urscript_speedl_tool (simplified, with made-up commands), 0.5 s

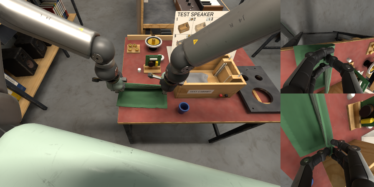R 127 523 368, 2 92 39, 22 -38 90, 0, tips 0 -2 142, 23 18 147, 0 13 150, -23 17 147. L -110 526 379, 2 92 38, 6 -38 92, 0, tips 0 3 144, 23 8 141, 0 -12 149, -23 7 142. Base. Camera 1404, 0 85 53, 100 0 0

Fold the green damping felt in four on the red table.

right: speedl(in_tool([-0.010, -0.064, 0.020, -0.06, 0.02, 0.00]), a=5)
right: rq_move(255)
right: set_thumb([0.000, 0.000, 0.000])
right: set_index([0.000, 0.000, 0.000])
right: set_middle([0.000, 0.000, 0.000])
right: set_ring([0.000, 0.000, 0.000])
left: speedl(in_tool([0.001, -0.065, 0.019, -0.06, 0.00, 0.00]), a=5)
left: rq_move(255)
left: set_thumb([0.000, 0.000, 0.000])
left: set_index([0.000, 0.000, 0.000])
left: set_middle([0.000, 0.000, 0.000])
left: set_ring([0.000, 0.000, 0.000])
set_base([0.000, 0.000, 0.000])
